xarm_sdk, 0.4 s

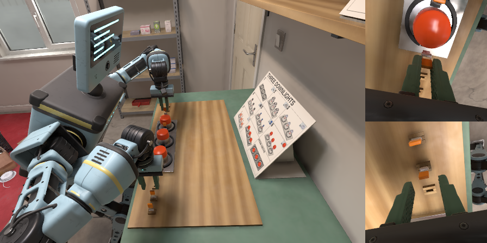R 387 -296 84, 0 0 -100, -100 -1 0, 36. L 398 159 117, -1 0 -100, -100 0 1, 15. Base. Camera 552 -724 643, -6 82 -57, 100 2 -8
right.set_servo_cartesian([387.2, -296.1, 83.7, 179.7, 0.1, -89.5])
right.set_gripper_position(275)
left.set_servo_cartesian([397.9, 159.1, 116.7, 179.5, 0.2, -89.8])
left.set_gripper_position(113)
base.move(0.0, 0.0, 0.0)

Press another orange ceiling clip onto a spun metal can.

right.set_servo_cartesian([388.7, -296.3, 77.4, 179.7, -0.1, -89.6])
left.set_servo_cartesian([398.1, 159.7, 110.4, 179.5, 0.2, -89.8])
left.set_gripper_position(0)
